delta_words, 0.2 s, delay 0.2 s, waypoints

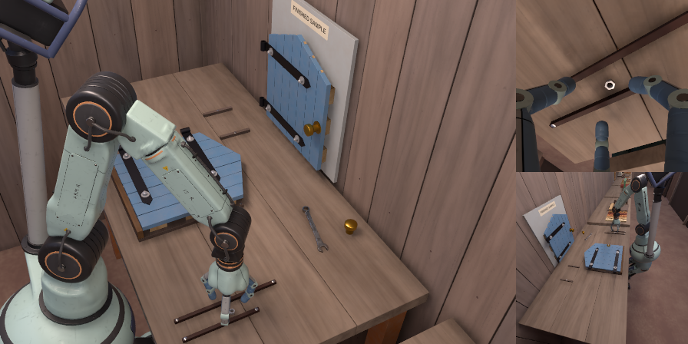R -54 1030 727, -5 100 -2, 83 3 -55, 70, tips 0 -43 145, 37 21 145, -37 21 145. Base. Camera 1070, 1 65 76, 100 -2 0

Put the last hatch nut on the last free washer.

R left 26 down 8 near 12 tipnear 4 tipleft 7 close 1t500500500i499500500m500500500 B500500500
